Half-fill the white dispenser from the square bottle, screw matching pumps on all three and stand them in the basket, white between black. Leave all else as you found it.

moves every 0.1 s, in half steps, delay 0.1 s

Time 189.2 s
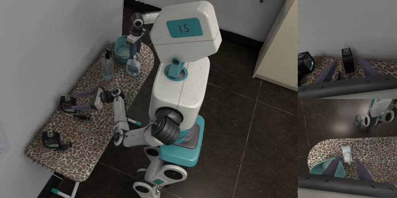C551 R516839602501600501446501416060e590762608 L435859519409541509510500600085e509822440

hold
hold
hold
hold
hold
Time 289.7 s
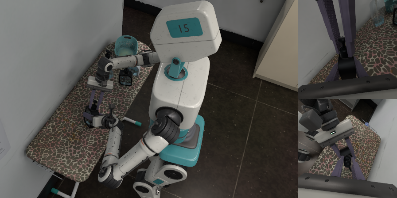C551 R465846501478592466403478503029e533812568 L457861501439552560579537549045e497811388

hold
hold
hold
hold
hold
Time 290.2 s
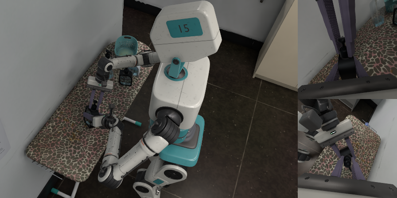C551 R465846501478592466403478503029e533812568 L457861501439552560579537549045e497811388

hold
hold
hold
hold
hold
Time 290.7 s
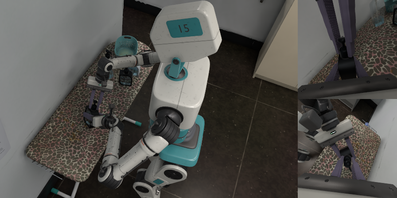C551 R465846501478592466403478503029e533812568 L457861501439552560579537549045e497811388

hold
hold
R499500498499506498540
R499500498499506498540
R499500498497506499540
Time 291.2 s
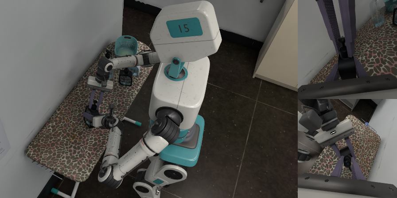C551 R465846501478592467403478503030e533812567 L457861501439552560579537549045e497811387

R500500500497506499540
R501500502499502498530
hold
R500498500 L500500500500502500500
R504484505
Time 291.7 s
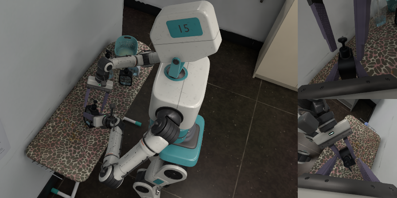C551 R464846501478592466402479505082e533812567 L457861502437551559578538550045e498812388

R509466514
R518448528503496501500
R525438542505490502500 L499498503499500498500
R538450567510474505500 L500498519503496497500
R548470589517460507489 L499498540509490495500
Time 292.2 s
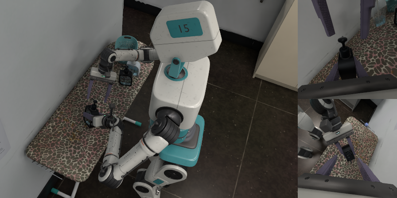C551 R469833509478592467403477498082e533809572 L457861502438552559578537550045e497811388

R552484603520452508500 L501498563514484493500
R553492604521448505479e555444585 L501498576520480491500
R554498606521446505500e562436582 L501498582523478492500
R554498606518446504500 L501500584522478490500
R555500604518446502500 L501502584522478490500
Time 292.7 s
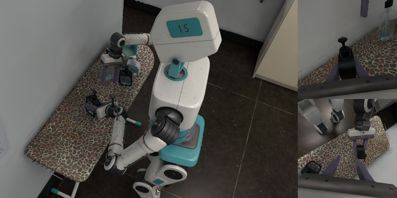C551 R485830540486596478420475445061e551794596 L457861524431547555569519570045e503822412

R553502604518446502500 L501504582523480492500
R554506606518446502500 L501510576521482493500
R554506606517444500500 L500512568519484493500
R553508604516444499500 L501518546513488495500
R553510604516444499500 L501522523
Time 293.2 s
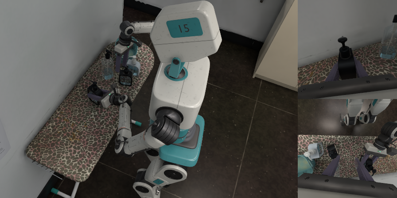C551 R500832570493599488460486409061e572781606 L457864543425542551557501582045e512825434

R553512604515444499500 L500526506502500499500
R552512603514446497500 L500526500502500499540
R548512596513450495500 L502516499
R542512585511454494500
R532510563508466497500
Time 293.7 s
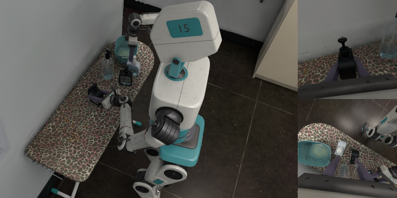C551 R512835595499600497504497400061e586767609 L457869544425541551556500583061e514826436

R521508542506478498500
R511504520504488499500
hold
hold
hold
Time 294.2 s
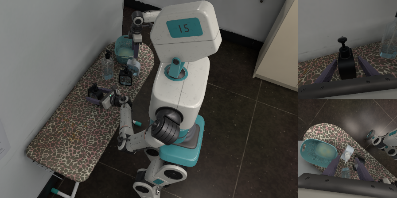C551 R516836603500600500519500402061e591761608 L457869544425541551556500583085e514826436

hold
hold
hold
hold
hold
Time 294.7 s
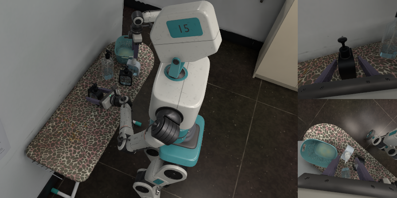C551 R516836602500600500518500402061e591761608 L457869544425541551556500583085e514826436

hold
hold
hold
hold
hold
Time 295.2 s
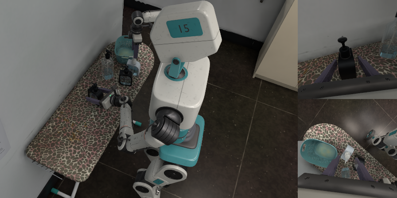C551 R516836602500600500518500402061e591761608 L457869544425541551556500583085e514826436

hold
hold
hold
hold
hold
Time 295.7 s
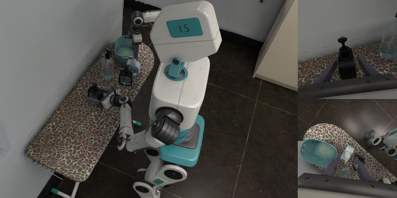C551 R516836602500600500518500402061e591761608 L457869544425541551556500583085e514826436

hold
hold
hold
hold
hold
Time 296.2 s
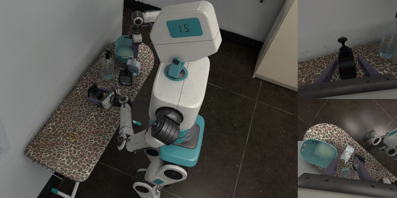C551 R516836602500600500518500402061e591761608 L457869544425541551556500583085e514826436

hold
hold
hold
hold
hold
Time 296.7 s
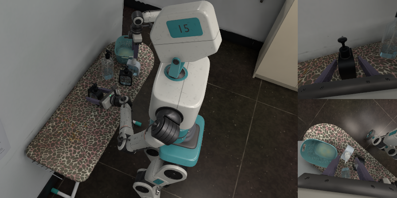C551 R516836602500600500518500402061e591761608 L457869544425541551556500583085e514826436

hold
hold
hold
hold
R500514500
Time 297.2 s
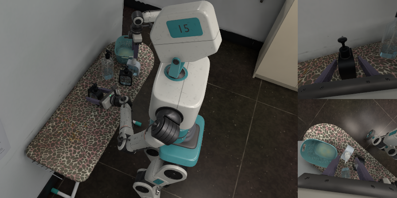C551 R516836602500600500518500402061e591761608 L457869544425541551556500583085e514826436

R500530500
R500542500
R500548500
R500550500500498500500
R500550500
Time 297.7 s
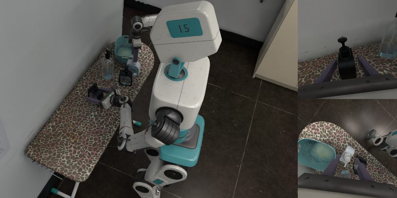C551 R516846602500600500519500402061e590764608 L457869544425541551556500583085e514826436

R500542500
R500532500500500500460
R500516500500500500460
R500504500500500500460
R500500500500500500460
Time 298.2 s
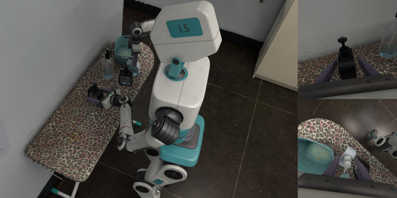C551 R516855602500600500519500402036e588768608 L457869544425541551556500583085e514826436

R500500500500500500465
hold
R500496500
R500478500
R498456501
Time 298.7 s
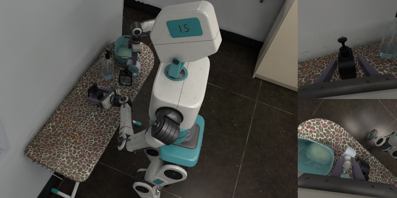C551 R516853602500600500519500402029e589767608 L457869544425541551556500583085e514826436

R498430501
R500412500
R500404500
R499404498 L502498499
R499404496 L515494488
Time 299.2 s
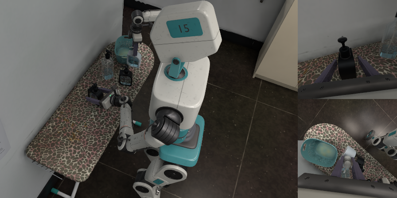C551 R516830602500600500519500402029e591761608 L457869544425541551556500583085e514826436

R494408489498504501500 L534490476
R478426461495514504500 L551484463
R462448433493522504500 L562476458
R451468413489528506500e428554499 L556456460494506502500
R444480405487532506500e429538497 L543430466489512504500
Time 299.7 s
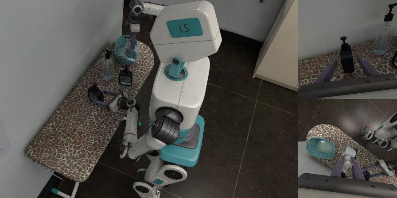C551 R510812592497600496507496400029e584767609 L469864535425542552557501582085e517829427

R445486401485534505500e433520496 L533406472485518505500
R445488401485534505500e437512494 L526390476481522507500
R445492401482534504500e435510491 L521384476479526507500
R445496401482534504500e434508487 L521384476478530510500
R443500401484534503500e432516481 L523392475479530512500
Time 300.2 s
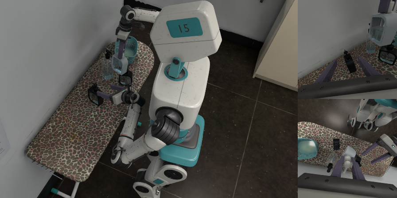C551 R493809561489598483472481406029e560774606 L478833527436548560574519565085e504823417

R443502403482534502500 L523402475480528511500
R448504406482532502500 L517426481484524508500
R451506413484528501500 L511452488489518506500
R462506433487522500500 L506476494495508504500
R476504455492516501500 L502492499
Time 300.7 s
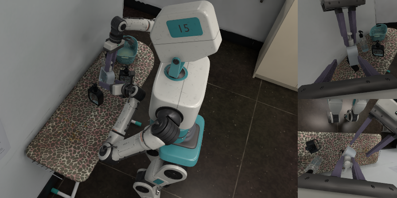C551 R480811537483595474448468421029e543780598 L483816522444551565583531547085e494814416

R488502479494508502500 L501498502
hold
hold
hold
R500498500
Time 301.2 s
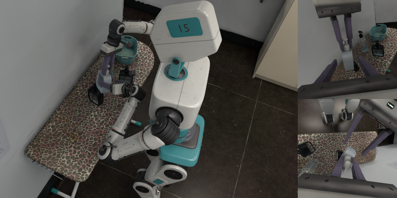C551 R478811534481594472446466423029e542781597 L483815522444551565583531547085e494814417

hold
hold
hold
hold
hold
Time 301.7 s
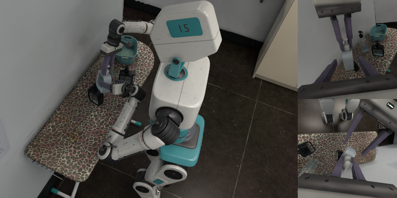C551 R478811534481594472446466423029e542781597 L483815522444551565583531547085e494814417

hold
hold
hold
hold
hold
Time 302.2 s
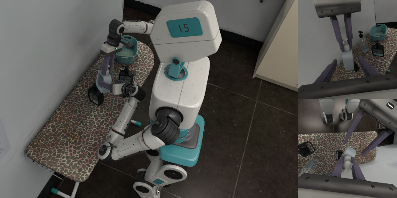C551 R478811534481594472446466423029e542781597 L483815522444551565583531547085e494814417

hold
hold
hold
hold
hold
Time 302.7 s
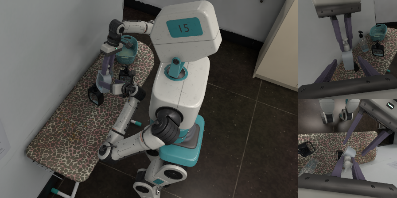C551 R478811534481594472446466423029e542781597 L483815522444551565583531547085e494814417

hold
hold
hold
hold
hold
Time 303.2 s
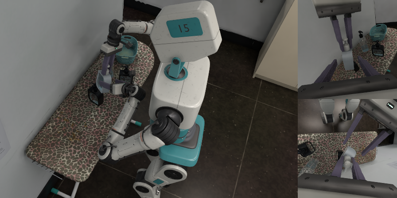C551 R478811534481594472446466423029e542781597 L483815522444551565583531547085e494814417

hold
hold
hold
hold
hold
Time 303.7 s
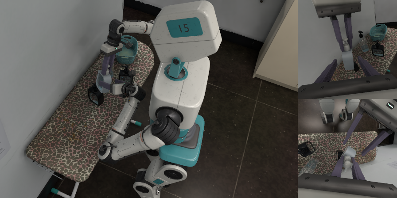C551 R478811534481594472446466423029e542781597 L483815522444551565583531547085e494814417

hold
L491508511
L481518524500502500500
L475526532e503504508
L473530537499502498500e504504511
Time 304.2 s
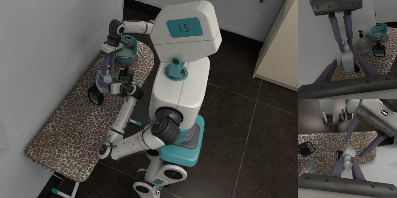C551 R478811534481594472446466423029e542781597 L480818526444551565583531546085e493814417

L471530539
L471528538502502499500
L475526532
L481518525500502500500
L490510514
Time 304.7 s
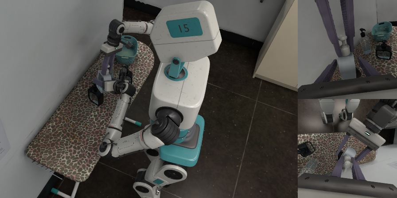C551 R478811534481594472446466423029e542781597 L472826536446552566584530545085e494814421

hold
hold
L502500499500500500460
L500500500500500500460
L500500500500500500460
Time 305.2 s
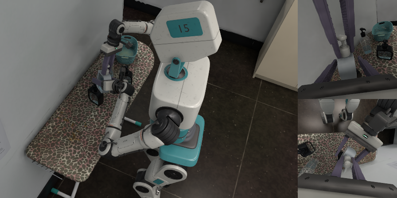C551 R478811534481594472446466423029e542781597 L471827537446552566584530544083e494814422

L500500500500500500460
L500498500500500500460
L500498500500500500460
L500500500500500500490
L500500500500500500490
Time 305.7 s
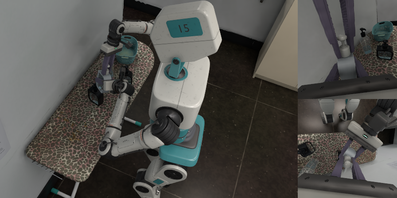C551 R478811534481594472446466423029e542781597 L471827537446552566584531545045e494814422

R500500500499502498500 L502500499500502500490
R500500500496520493500
R500498500492538488500 L500498500500500500500
R500498500491546486500
R500498500491546486500
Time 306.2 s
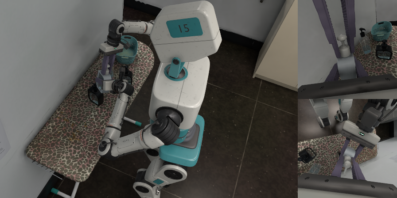C551 R478811534481594472427468440029e541781597 L472827537447553567585530544045e493814421

R500500500493528492500
R499500498497514497500
hold
hold
hold
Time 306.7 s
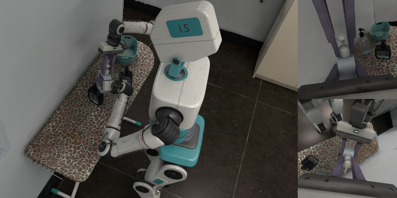C551 R478811534481594472420469448029e542781597 L472827537449553568586530542045e493813420

hold
hold
hold
hold
hold
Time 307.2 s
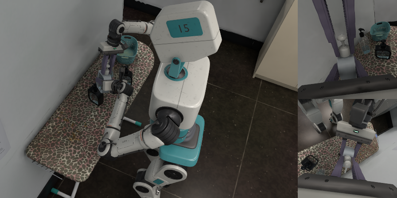C551 R478811534481594472420469448029e542781597 L472827537449553568586530542045e493813420

hold
hold
hold
hold
hold
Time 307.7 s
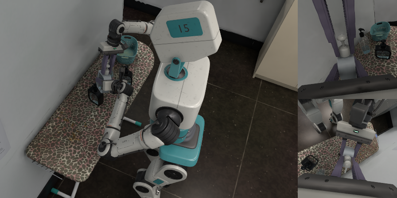C551 R478811534481594472420469448029e542781597 L472827537449553568586530542045e493813420

hold
hold
hold
hold
hold
